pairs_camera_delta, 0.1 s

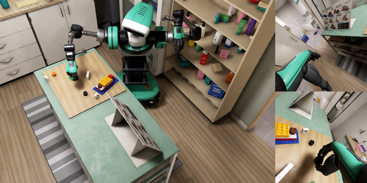R -454 -107 1763, -3 63 78, 14 77 -62, 24, tips 15 26 124, 24 65 125, 6 65 125, -10 42 56, -22 42 51. L 273 -340 1741, -1 64 77, -6 -77 63, 96, tips 15 12 123, 21 -106 124, 4 -106 125, -13 -107 122, -28 -104 102. Base. Camera 1412, 1 -63 -78

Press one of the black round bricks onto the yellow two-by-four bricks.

R: position x=+59 y=+0 z=-6 rotation rx=-0.1 ry=-8.2 rz=-10.7 grip=-15 thumb thumb_x=+2 thumb_y=+22 thumb_z=-7 index index_x=-2 index_y=-12 index_z=-4 middle middle_x=+0 middle_y=-10 middle_z=-4 ring ring_x=+0 ring_y=+1 ring_z=-1 little little_x=+0 little_y=+0 little_z=+0 | L: position x=+0 y=+0 z=+0 rotation rx=+0.1 ry=-0.1 rz=+0.1 thumb thumb_x=+0 thumb_y=+0 thumb_z=+0 | base forward=+0 left=+0 turn_left=+0.0
